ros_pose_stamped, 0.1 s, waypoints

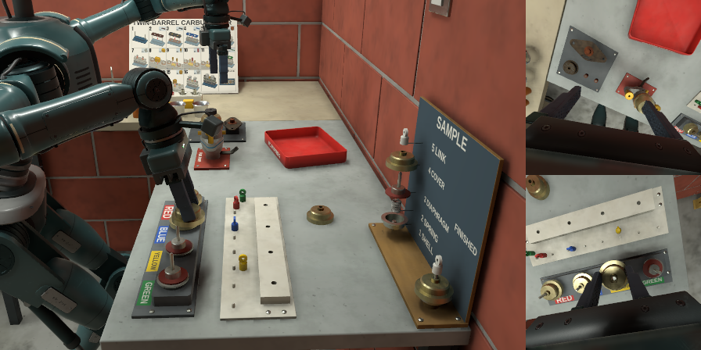R 287 -446 114, 24 -6 -97, -27 -96 -1, 42. L 466 120 205, 0 0 -100, 0 -100 0, 110. Base. Camera 186 -1189 504, 27 87 -41, 96 -29 0
right_pose: {position: {x: 0.2872, y: -0.4457, z: 0.1143}, orientation: {x: 0.983, y: -0.133, z: 0.125, w: 0.014}}
right_gripper: {position: 0.0420}
left_pose: {position: {x: 0.4657, y: 0.1199, z: 0.2052}, orientation: {x: -1.000, y: -0.001, z: 0.000, w: 0.000}}
left_gripper: {position: 0.1100}
base: {forward: 0.0000, left: 0.0000, turn_left: 0.000}

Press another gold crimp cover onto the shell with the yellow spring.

right_pose: {position: {x: 0.2797, y: -0.4441, z: 0.1137}, orientation: {x: 0.983, y: -0.133, z: 0.125, w: 0.014}}
right_gripper: {position: 0.0320}
left_pose: {position: {x: 0.4654, y: 0.1198, z: 0.2049}, orientation: {x: -1.000, y: -0.001, z: 0.000, w: 0.000}}
base: {forward: 0.0003, left: 0.0004, turn_left: 0.000}
